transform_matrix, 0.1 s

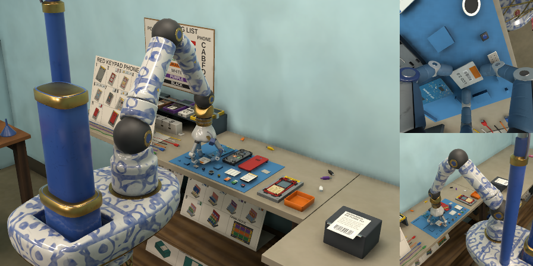R 478 82 10, 0 0 -100, -50 87 0, 52, tips 0 -34 135, 29 17 135, -30 17 135. Base. Camera -786 -1014 838, 69 61 -39, 66 -75 0
matrix: -0.865 -0.501 0.001 0.478 -0.501 0.865 0.003 0.082 -0.002 0.002 -1.000 0.010; gripper: 0.052; thumb: 0.000 -0.034 0.135; index: 0.029 0.017 0.135; middle: -0.030 0.017 0.135
base: 0.000 0.000 0.000

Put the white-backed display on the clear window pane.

matrix: -0.865 -0.501 0.002 0.478 -0.501 0.865 0.004 0.082 -0.003 0.002 -1.000 0.007; gripper: 0.053; middle: -0.030 0.018 0.136
